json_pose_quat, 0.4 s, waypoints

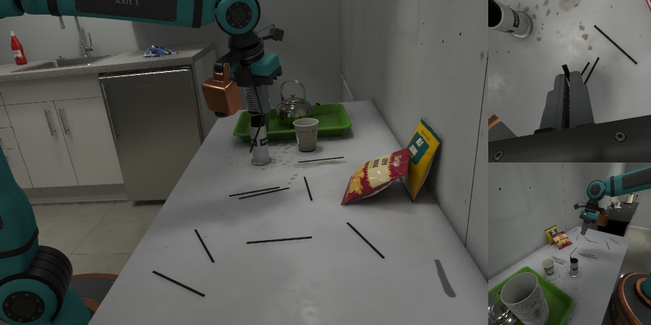R 488 380 199, 2 32 -95, 98 -20 -4, 3. Camera 857 -414 431, -44 81 -38, 89 44 -11
{"arm": {"position": [0.488, 0.380, 0.199], "rotation": [0.116, -0.767, -0.622, -0.110], "gripper": 0.003}}

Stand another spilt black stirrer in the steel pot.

{"arm": {"position": [0.461, 0.419, 0.234], "rotation": [0.223, -0.722, -0.611, -0.238], "gripper": 0.000}}
